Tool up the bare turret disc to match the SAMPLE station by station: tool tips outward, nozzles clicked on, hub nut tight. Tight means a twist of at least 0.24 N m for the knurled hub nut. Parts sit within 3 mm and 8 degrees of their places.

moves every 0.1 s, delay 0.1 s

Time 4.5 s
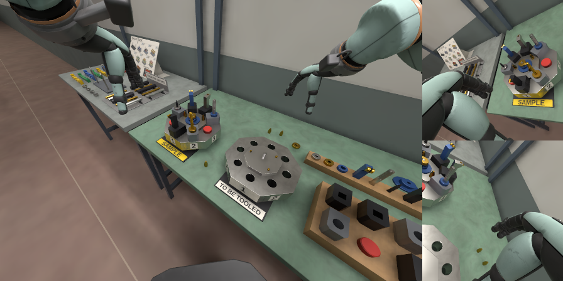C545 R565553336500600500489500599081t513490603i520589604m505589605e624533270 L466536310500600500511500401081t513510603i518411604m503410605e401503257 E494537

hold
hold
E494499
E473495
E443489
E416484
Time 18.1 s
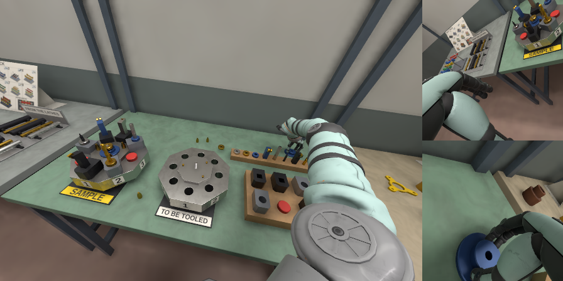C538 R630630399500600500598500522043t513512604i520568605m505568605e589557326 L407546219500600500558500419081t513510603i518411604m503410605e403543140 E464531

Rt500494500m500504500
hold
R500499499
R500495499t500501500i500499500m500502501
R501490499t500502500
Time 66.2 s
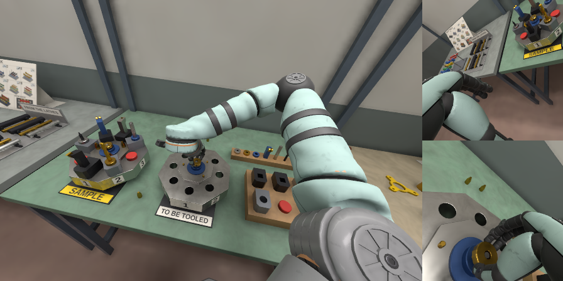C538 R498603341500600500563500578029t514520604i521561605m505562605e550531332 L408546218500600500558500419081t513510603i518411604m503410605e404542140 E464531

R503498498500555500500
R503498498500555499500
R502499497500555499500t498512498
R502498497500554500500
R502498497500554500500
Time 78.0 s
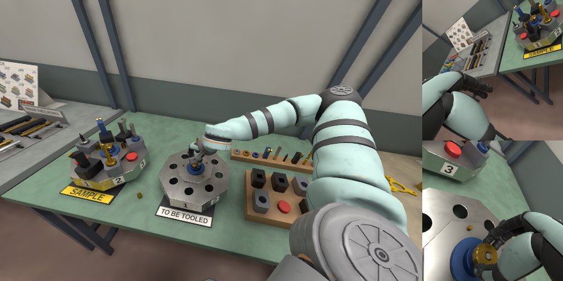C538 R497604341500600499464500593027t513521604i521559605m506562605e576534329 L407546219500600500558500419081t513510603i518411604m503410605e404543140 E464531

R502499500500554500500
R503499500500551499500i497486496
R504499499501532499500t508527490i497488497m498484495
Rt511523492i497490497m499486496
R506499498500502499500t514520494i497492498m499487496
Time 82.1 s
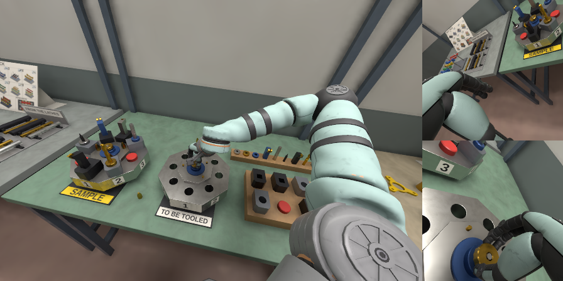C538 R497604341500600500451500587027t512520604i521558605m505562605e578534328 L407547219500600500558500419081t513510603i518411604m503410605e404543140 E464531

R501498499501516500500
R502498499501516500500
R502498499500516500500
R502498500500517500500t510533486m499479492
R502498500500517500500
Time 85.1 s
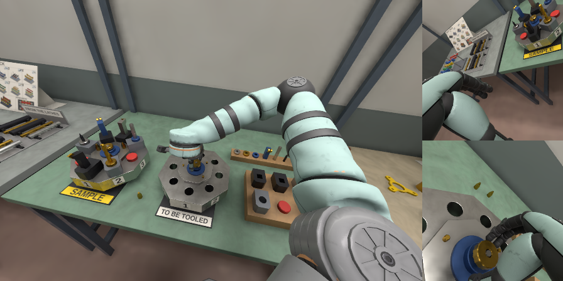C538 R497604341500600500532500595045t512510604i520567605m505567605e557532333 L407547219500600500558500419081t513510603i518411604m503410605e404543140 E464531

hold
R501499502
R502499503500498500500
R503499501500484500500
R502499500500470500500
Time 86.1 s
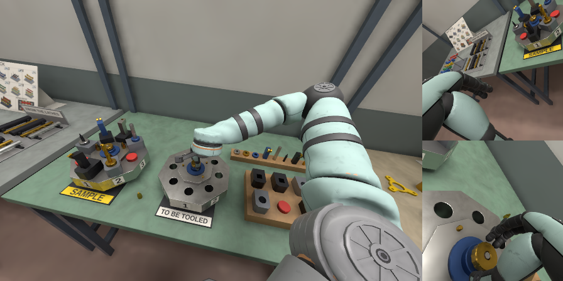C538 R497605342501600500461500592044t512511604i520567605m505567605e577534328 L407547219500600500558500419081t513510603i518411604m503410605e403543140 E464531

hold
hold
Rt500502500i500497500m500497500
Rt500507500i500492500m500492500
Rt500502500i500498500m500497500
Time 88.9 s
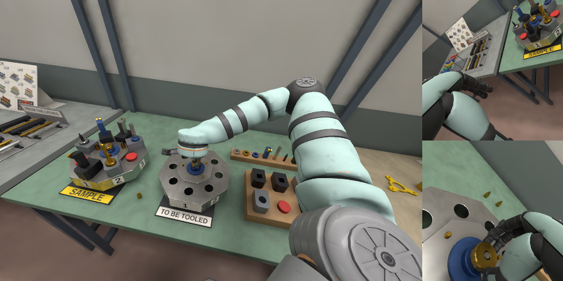C538 R498604342500600500521500598024t503521603i521558605m505558604e560532332 L407546219500600500558500419081t513510603i518411604m503410605e403543140 E464531

R499498499500510500500t521533485i497482494
hold
Rt522533485i497481494m500487495
hold
Rt514526491i498485495m500490496
R496498500t507509499i499495499m500497499
Rt499499500i500500499m500501500
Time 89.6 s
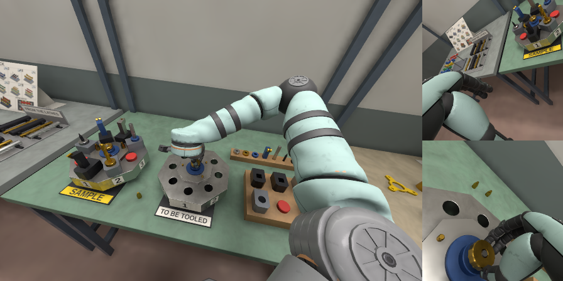C538 R498604342500600500533500595022t504523603i520559605m504556604e557532332 L407546219500600500558500419081t513510603i518411604m503410605e403543140 E464531

Rt500499500i500501500m500502500
Rt501498500i500502500m500502500
Rt503498500i500502500m500502500
Rt505494500i500505500m500505500
Rt509491501i500506500m501508500
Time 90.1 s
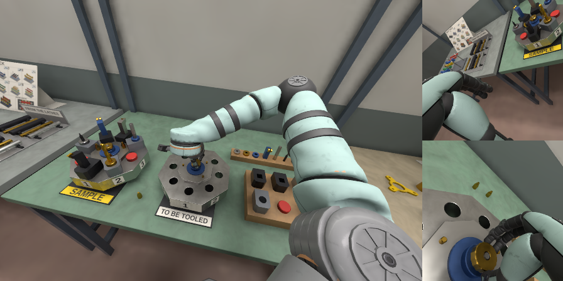C538 R498604342500600500533500594030t502518603i520562605m504560604e557532332 L407546219500600500558500419081t513510603i518411604m503410605e404543140 E464531

Rt510492501i500504500m501509500
Rt507497501m501504500
Rm500499501
R501499500m500498501
R501499501t501504501i499497501
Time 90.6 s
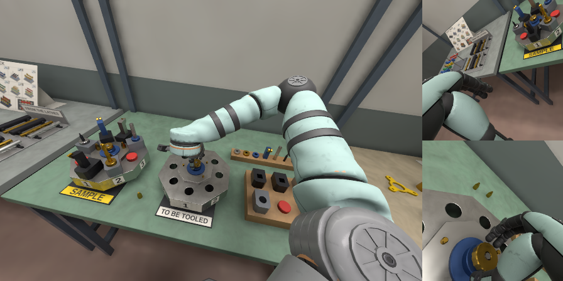C538 R498604342500600500533500594043t512511604i520566605m505567605e557532332 L407546219500600500558500419081t513510603i518411604m503410605e404543140 E464531

Rt500505501i499495501m500495500
Rt500505500i500495500
Rt500505500i500494500m500495500
Rt500499500i500494500m500495500
Rt500499500i500495500m500495500
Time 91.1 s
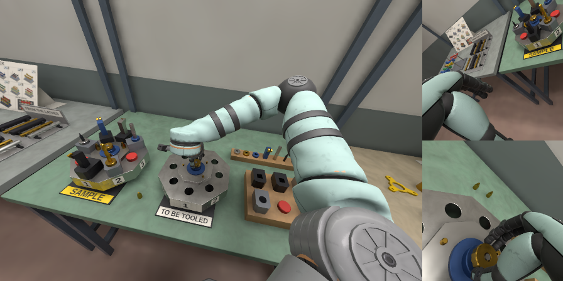C538 R498604342500600500533500594033t513516605i520560606m505562605e557532332 L407546219500600500558500419081t513510603i518411604m503410605e404543140 E464531

R501498500500501500500i500499500m500495500
R501498499500507500500t501509499i500495499m500497499
R501499499500513500500t502524494i499489497m500492497
R500499499500515500500t503535487i498483494m500486493
R500498499500516500500t504536486i497482494m499484493
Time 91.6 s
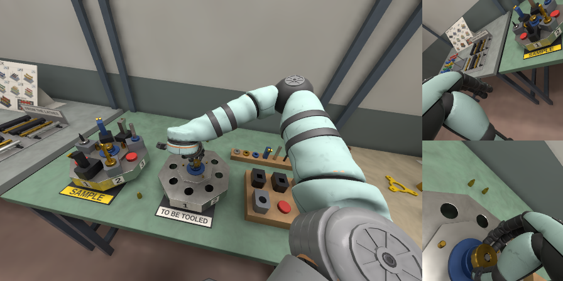C538 R498604342500600500545500589028t512517604i521557605m505559605e554532332 L408546219500600500558500419081t513510603i518411604m503410605e404543140 E464531

R501498499500516500500t506536485i497481493m499482492
R502498499500514500500t508535486m499481492
R503498499500509500500
Rt511535486i496483494
R502498498t512536485
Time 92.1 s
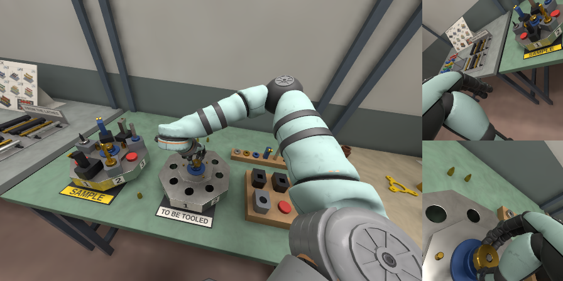C538 R498604342501600500564500577026t507518604i522555605m507560605e550532332 L408546219500600500558500419081t513510603i518411604m503410605e404543139 E464531

hold
R502498498500502500500t513536485m497480492
R502498498500507500500
R502498499500512501500t514535485i496482493m497480491
R502498498500514500500
R502498498500514500500t516536484
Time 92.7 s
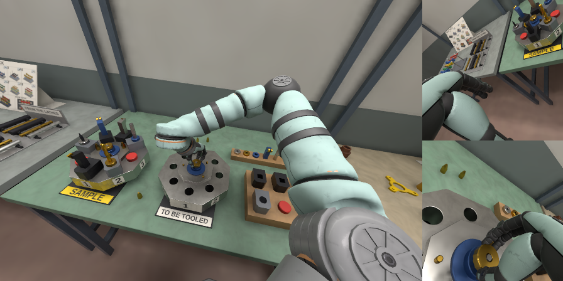C538 R497604342500600500572500569026t507519604i522555605m505560605e548533332 L408546219500600500558500419081t513510603i518411604m503410605e404543139 E464531

R502498499500514500500
R502498498500514500500
R502498498500510500500t518535484i495482493
hold
hold
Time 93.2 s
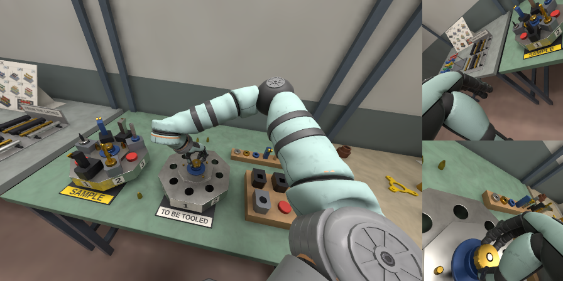C538 R497604342501600500584499554026t506519604i523555605m505560605e546533332 L408546219500600500558500419081t513510603i518411604m503410605e404543139 E464531

Rt513528491i496486495m500484494
Rt506510499i498495499m500494499
Rt500499500i500501500m500501500
Rt500499500i500502500
Rt501498500i500502500m499501500
Rt501498500i499502500m500502500
Rt502494500i499506500m500505500
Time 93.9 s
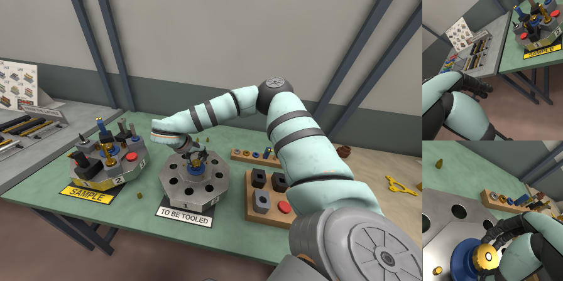C538 R498604342501600500585499553031t506517604i524558605m505562606e546534333 L408546219500600500558500419081t513510603i518411604m503410605e404543140 E464531

Rt504492500i499511499m500509499
Rt505494500i497511499m500506499
Ri497505500m501502500
R501498500t503500500m501499500
R500493499
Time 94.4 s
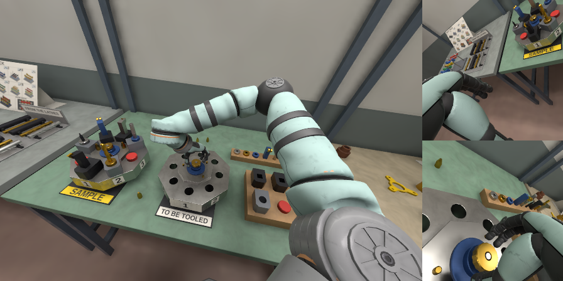C538 R497604342501600500585499553047t511510604i521569605m505570605e545534333 L408546219500600500558500419081t513510603i518411604m503410605e404543140 E464531

R497487497t502504501i500497500m500497500
R486482493t501506501i500492500m500492500
R473480488i500490500m500490500
R461484483500499500500t500504500i500495500m500495500
R454491479t500504500i500496500m500496500
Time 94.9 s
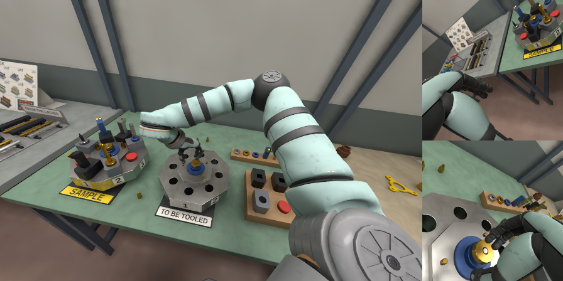C538 R488596338501600500585499553033t513515605i520561605m506561605e534529330 L407546219500600500558500419081t513510603i518411604m503410605e403543140 E464531

R451498478t500504500e452507488
R451504478500499501500e452513485
R453511479t501513497i499493499m500493498e454516482
R455516480t500504499i500498499m500498499e455520479
R460524481t500499500i500501500m500501500
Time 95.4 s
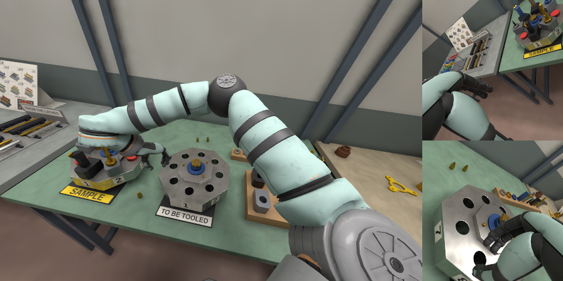C538 R461599327501600500584499554019t513524604i520556605m506556604e508535320 L408546219500600500558500419081t513510603i518411604m503410605e404542140 E464531

R466532484
R478535490
R490535495t500499500
R498527499
R501516500
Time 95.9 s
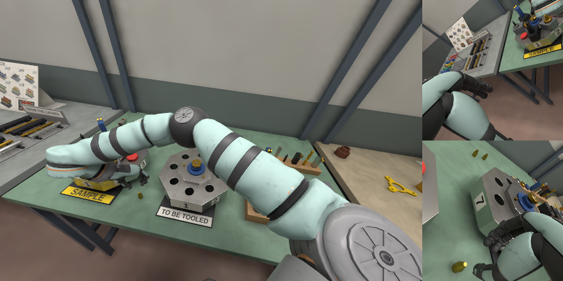C538 R447617321501600500584499554025t513521604i520558605m506558605e497550313 L408547219500600500558500419081t513510603i518411604m503410605e404543140 E464531

R502507500
hold
hold
hold
R502503501
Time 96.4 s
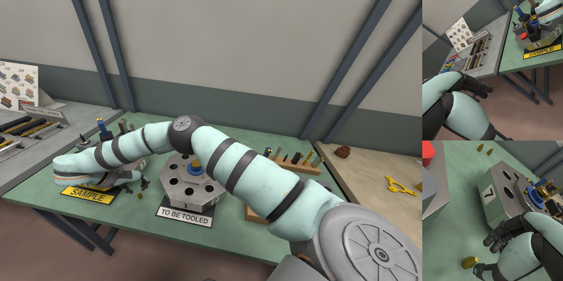C538 R447621321500600500584500554025t513521604i520558605m506558605e496552313 L408547219500600500558500419081t513510603i518411604m503410605e404543140 E464531

R502509501
R502515500
R502519500
R501516500
R501509499
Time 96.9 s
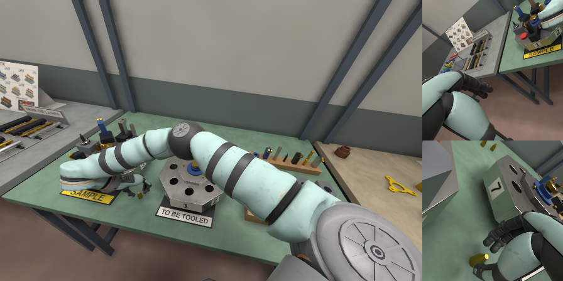C538 R447628321500600500584500554025t513521604i520558605m506558605e495558312 L408547219500600500558500419081t513510603i518411604m503410605e404543140 E464531

R502504499
hold
hold
Rt500502500i500498500m500498500
Rt500504500i500495500m500496500
Rm500496500
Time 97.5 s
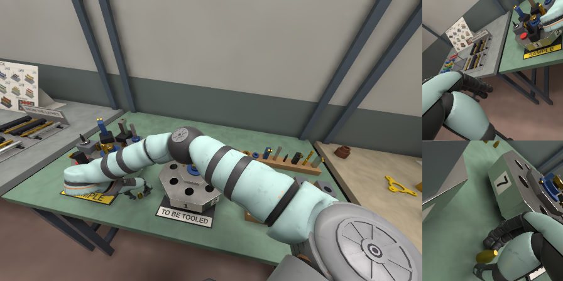C538 R447631321500600500584500554023t513521604i520557605m505557605e495559312 L408547219500600500558500419081t513510603i518411604m503410605e404543140 E464531

Rt500504500i500495500m500495500
Rt500503500i500495500m500495500
Rt500503500i500495500m500495500
Rt500503500i500495500m500495500
Rt500499500i500495500m499500500
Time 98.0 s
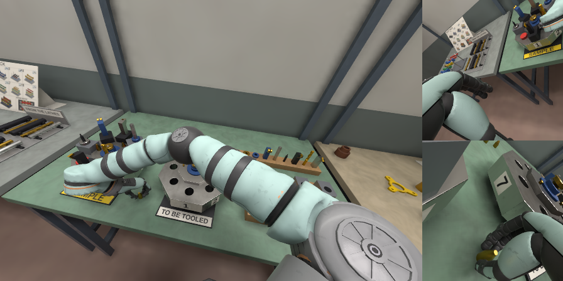C538 R447631321500600500584500554012t513526604i520550605m506551605e495559312 L408547219500600500558500419081t513510603i518411604m503410605e404543140 E464531

Rt500501500i500499500m500499500
Rt500506499i499498499m500498499
Rt501509497m500496498
Rt500507498m500497499
Rt500507498i499497499
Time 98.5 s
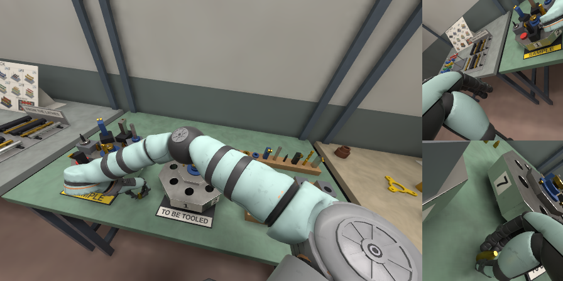C538 R447631321500600500584500554010t513527604i520549606m505550605e495559312 L408547219500600500558500419081t513510603i518411604m503410605e404543140 E464531

R502497500m500497499
R502492500
R503484500m500496498e503493504
R508471501
R515461502
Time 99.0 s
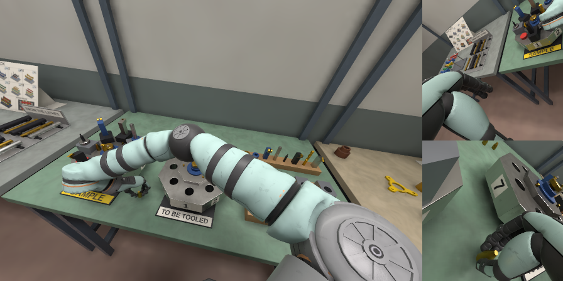C538 R448625321500600500584500554010t513527604i520549606m506550605e498554315 L408546219500600500558500419081t513510603i518411604m503410605e404543140 E464531

R526456504t501508498i500496498
R536456506t501509497m499495498
R544461507
R549467508t501510497i499495499
R552474509m500494498e548479518
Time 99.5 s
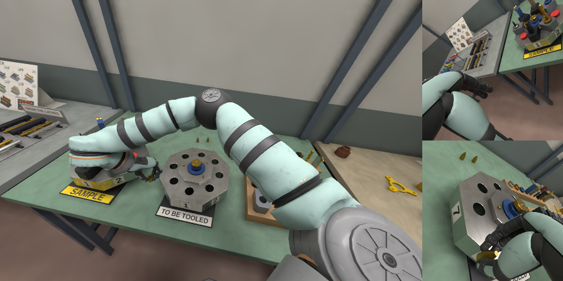C538 R466603324499600501584500554009t513528604i520548605m505550605e517535325 L408546219500600500558500419081t513510603i518411604m503410605e404543140 E464531

R554480510e550485515
R556489510e551488512
R557497510e551496510
R551508508e545503508
R542516507e534507505
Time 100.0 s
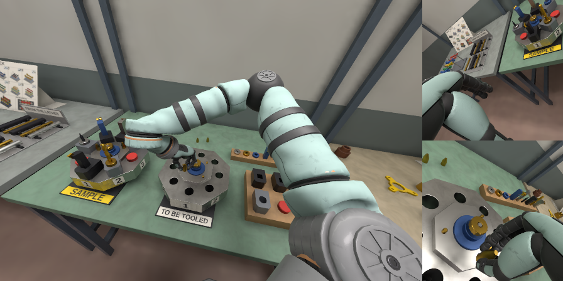C538 R495598330499600500584501554009t513527604i520548605m505549605e545531332 L407546219500600500558500419081t513510603i518411604m503410605e404543140 E464531

R528516505e522510504
R515512502e510510503
R506506500e502504501
hold
hold
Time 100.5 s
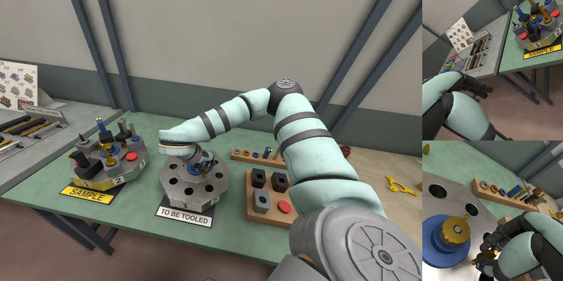C538 R505604331500600500584500554009t513527604i520548605m505549605e551534333 L407546219500600500558500419081t513510603i518411604m503410605e404543140 E464531

hold
R501500500500500499500
R501502500501500498500
R501504500501500498500
R500504500
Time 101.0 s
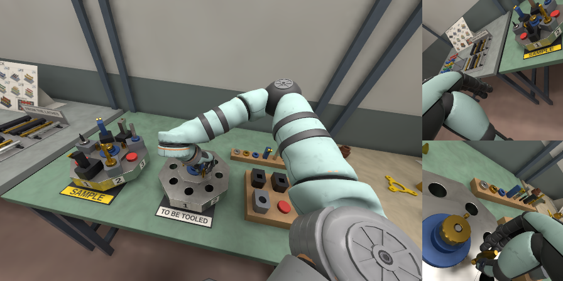C538 R505605331502600501584498554009t513527604i520548605m505549605e550534333 L407546219500600500558500419081t513510603i518411604m503410605e404543140 E464531

R501504499
R501504499
R501502499
hold
R501500500
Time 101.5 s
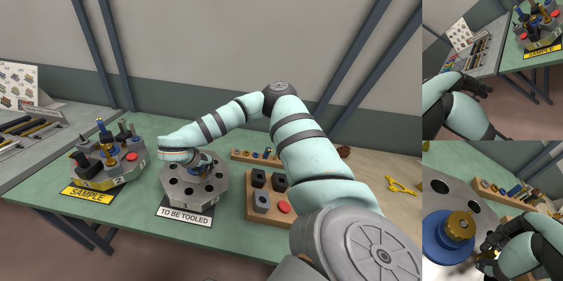C538 R505608331503600501584497554009t513527604i520548605m505549605e549536334 L407546219500600500558500419081t513510603i518411604m503410605e404543140 E464531

hold
Rt500507498i499497499m500496498
Rt500502499i500499499m500499499
Rt500499500i500501500m500501500
Rt500499500i500501500m500501500
Rt500498500i500502500m500502500
Rt500498500i500503500m500503500
Rt500497500i500504500m500504500
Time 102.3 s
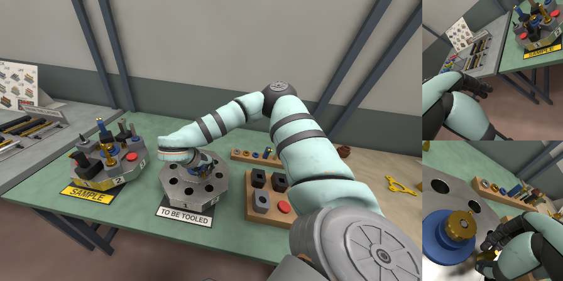C538 R505608331503600501584497554014t513525604i520550605m505552605e549536334 L407546219500600500558500419081t513510603i518411604m503410605e404543140 E464531

hold
R501498499t500499500i500504500
R502491499500500501500t500501500
R503484499499500502500t500501500
R503482500
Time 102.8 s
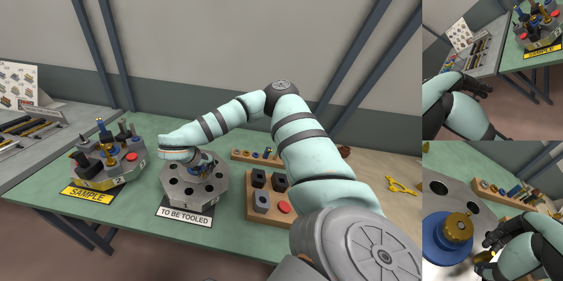C538 R506604331501600500584499554019t513524604i520555605m505555605e551534333 L407546219500600500558500419081t513510603i518411604m503410605e404543140 E464531

R502484500500500501500
R501491500
hold
R501499499
Rt500502501i500497500m500497500
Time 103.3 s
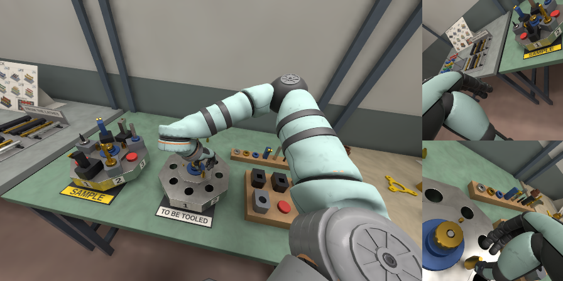C538 R506601331501600500584499554019t513524604i520555605m505555605e552531332 L407546219500600500558500419081t513510603i518411604m503410605e404543140 E464531

Rt500504501i500495500m500495500
Rt500504500i500495500m500495500
Rt500506500i500495500m500495500
Rt500506500i500494500m500495500
Ri500494500m500495500
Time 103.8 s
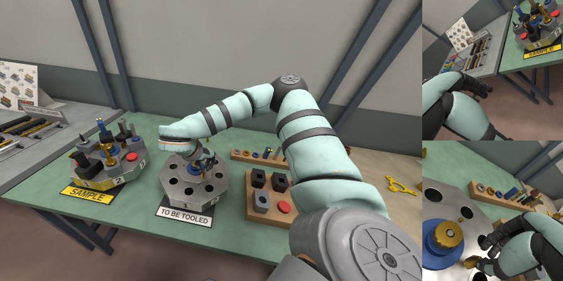C538 R506601331501600500584499554006t513530605i520549606m505548605e552531332 L407546219500600500558500419081t513510603i518411604m503410605e404543140 E464531

Rt500505500i500494500m500495500
Rt500505500
Rt500506498i499497499m500497499
Rt501512496i498494498m499494498
Rt501517493i497491497m499492496
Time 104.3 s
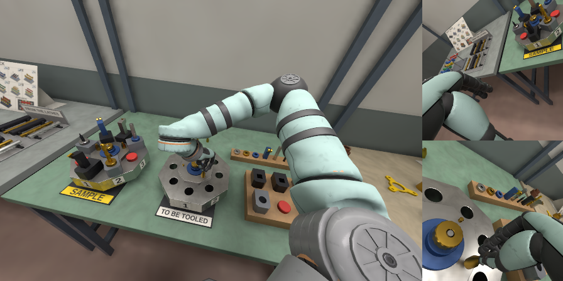C538 R506601331501600500584499554000t513536604i520543605m505543605e552531332 L407546219500600500558500419081t513510603i518411604m503410605e404543140 E464531

Rm499492496
Ri498491496
Rt501511495i498493497m500495497
hold
Rt502513494i497493497m500494497
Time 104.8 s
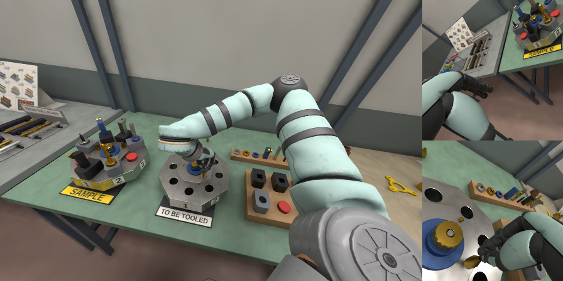C538 R506601331501600500584499554000t513539603i520542605m505541605e552531332 L407546219500600500558500419081t513510603i518411604m503410605e404543140 E464531

R501499500t502512495i498493497
R501501500t501510496m499495497
R501503500t501509497i499494498m499496498
R501503500t501508497m500496498
R501504500i498495498
R501505500t500504499i498496498m500498499
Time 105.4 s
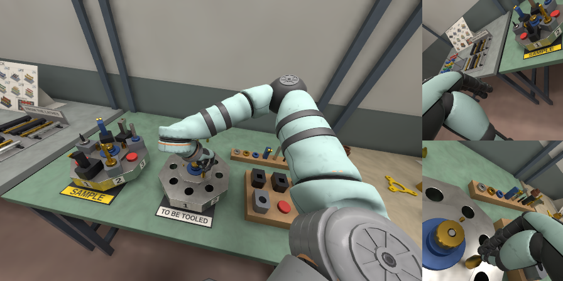C538 R505602332500600500584499554000t513540603i521542606m505541605e552532333 L407547219500600500558500419081t513510603i518411604m503410605e404543140 E464531

R502506501t500503499m500498499
R502507501t500503499i499497499
R503507500
R503506500
R502507500499500500500
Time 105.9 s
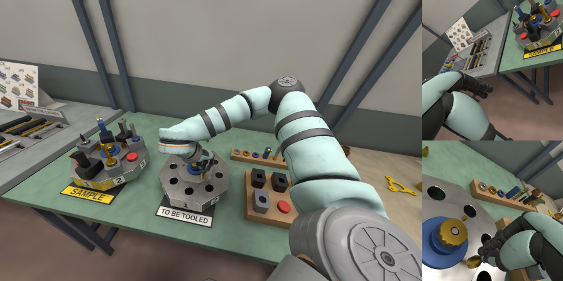C538 R505603332500600501584500554000t513539604i520542605m505542605e552533333 L407547219500600500558500419081t513510603i518411604m503410605e404543141 E464531

R502508501
R503509501
Rt500503499
hold
hold
